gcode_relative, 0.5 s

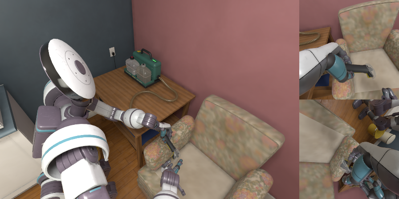R 555 -240 791, 85 43 -32, -49 41 -76, 70, tips 21 13 153, 30 103 154, 6 104 154. L 591 -68 810, 3 -37 -93, -89 -43 14, 25, tips 22 -32 153, 30 -80 154, 6 -75 154. Base. Camera 198 -586 1797, 32 66 -68, 90 -43 0

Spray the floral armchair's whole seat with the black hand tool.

T1 G91 G1 X-22.6 Y67.4 Z-20.2 A2.4 B0.8 C4.3 S70.0
T2 G91 G1 X-12.0 Y-14.3 Z-16.2 A1.8 B1.6 C1.1 S10.2
